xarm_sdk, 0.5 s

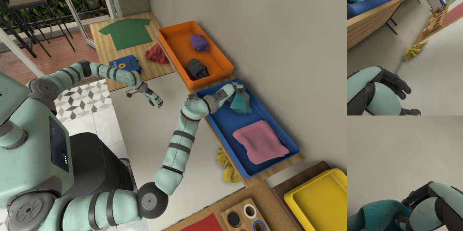R 777 -102 1225, 87 3 -50, 50 1 87, 4, tips 14 34 102, 18 51 105, 3 50 105. L 529 172 901, 13 -24 -96, -69 68 -26, 29, tips 12 -19 104, 18 -60 106, 3 -60 105. Base. Camera 405 -358 1696, 21 46 -86, 92 -39 1
right.set_servo_cartesian([777.0, -102.4, 1224.8, 120.0, -0.4, 92.0])
right.set_gripper_position(41)
right.move_thumb(13.6, 33.8, 102.1)
right.move_index(18.3, 50.9, 105.2)
right.move_middle(2.8, 49.8, 105.3)
left.set_servo_cartesian([528.7, 171.6, 901.4, -164.7, -4.5, -135.9])
left.set_gripper_position(304)
left.move_thumb(12.2, -18.7, 104.5)
left.move_index(17.6, -60.2, 105.7)
left.move_middle(3.0, -60.0, 105.3)
base.move(0.0, 0.0, 0.0)

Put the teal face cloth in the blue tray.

right.set_servo_cartesian([754.4, -101.7, 1206.0, 129.0, -1.5, 91.8])
right.set_gripper_position(0)
right.move_thumb(14.7, 48.1, 96.4)
right.move_index(17.1, 36.6, 99.3)
right.move_middle(3.5, 43.4, 102.3)
left.set_servo_cartesian([528.9, 171.7, 901.4, -164.7, -4.5, -135.9])
left.set_gripper_position(303)
left.move_thumb(12.4, -19.1, 104.5)
left.move_index(17.6, -60.3, 105.6)
left.move_middle(3.0, -60.1, 105.3)
